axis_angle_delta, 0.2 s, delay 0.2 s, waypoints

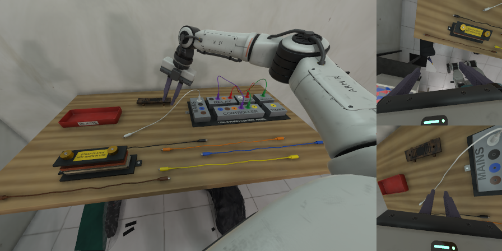R 649 -215 125, 23 29 -93, -64 -67 -37, 30. L 411 326 287, 0 0 -100, 0 -100 0, 128. Base. Head -29 42. Camera 144 -40 439, 66 -36 -66, -48 -88 0

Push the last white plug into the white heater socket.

right position: -0.1 5.7 -0.1; rotation: 0.53 0.59 -0.61 17.2
left position: 0.0 0.1 -0.1; rotation: -0.80 0.57 0.19 0.1
base: 0.0 0.0 0.0
head: 0.5 0.0
